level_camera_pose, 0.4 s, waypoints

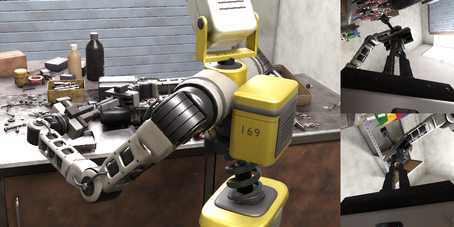R -201 603 1483, -61 0 -80, 79 -11 -60, 9. L -225 604 1451, 61 0 80, -70 -48 53, 12. Camera 1619, 1 39 92, 100 -3 0
R450651621439500420579489440009 L444651613561500580430452553012

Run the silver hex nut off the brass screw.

R450651621439499421553574459000 L444651613561500580428543555000
